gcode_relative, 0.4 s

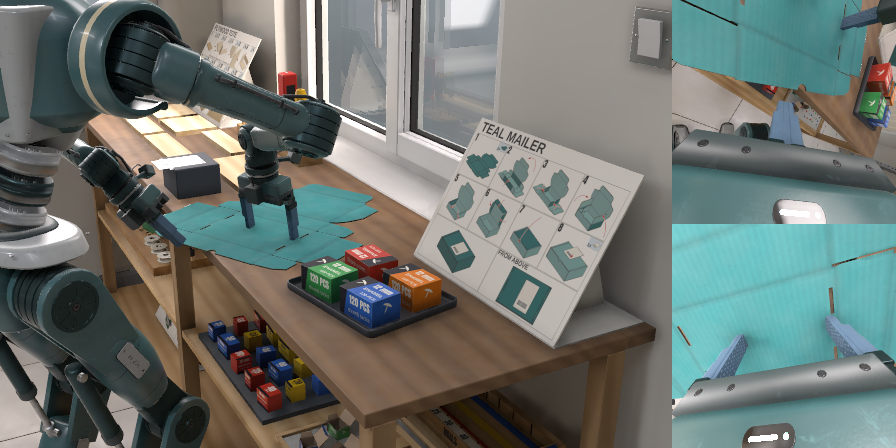R 460 -131 16, 16 0 -99, -1 -100 0, 110. L 278 -39 29, 42 -52 -74, -12 -84 53, 0. Base. Camera -821 -1225 669, 76 55 -36, 58 -81 -1

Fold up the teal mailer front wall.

T1 G91 G1 X3.4 Y-0.3 Z-2.2 A0.0 B0.0 C0.0 S110.0
T2 G91 G1 X-2.1 Y-0.6 Z-1.7 A-0.5 B-0.3 C0.0 S0.5
